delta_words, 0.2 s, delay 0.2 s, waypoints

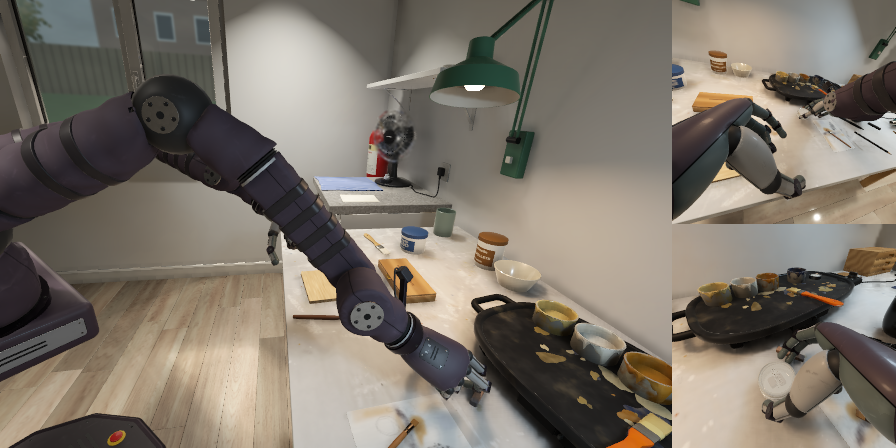R 219 434 433, 32 82 47, 83 0 -56, 66, tips 15 1 140, 24 83 141, 6 83 141, -9 32 70, -22 32 62. L -75 300 585, 17 64 -75, -97 0 -22, 41, tips 15 -2 140, 15 -81 141, 7 -35 80, -9 -32 70, -22 -32 62. Camera 458, 2 35 94, 100 -4 0

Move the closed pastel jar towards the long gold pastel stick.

R left 53 up 76 near 27 ccw 1 open 1t500499500i500500500m500500500r500500500l500500500 L right 0 tipaway 0 open 1t500500500i500500500m500500499r500500499l500500499
